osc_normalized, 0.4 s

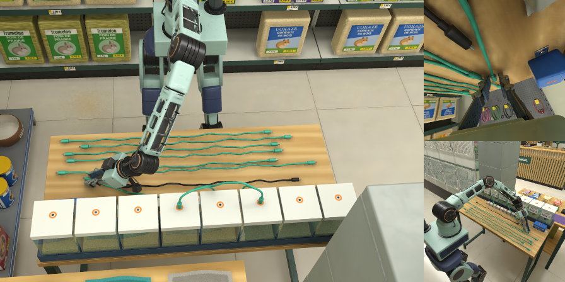R 558 -330 824, -25 -66 -71, 94 -35 0, 24. Camera 1407 -89 2280, -56 10 -82, 9 99 6

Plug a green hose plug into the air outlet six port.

[0.001, 0.003, 0.000, -0.002, -0.002, -0.003, 0.80]
